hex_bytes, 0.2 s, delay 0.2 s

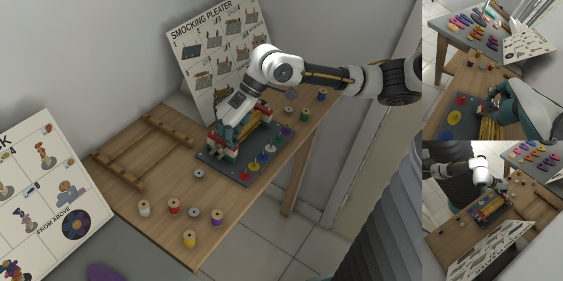R 81 694 686, 0 100 0, -79 0 -62, 4, tips 2 34 124, 26 60 126, 7 45 70, -10 41 62, -21 40 56. Base. Camera 789, 2 71 70, 100 -3 0

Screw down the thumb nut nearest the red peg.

8027FC7FE800800800D848527BF8017A483E806800800800800800800800800800800800800
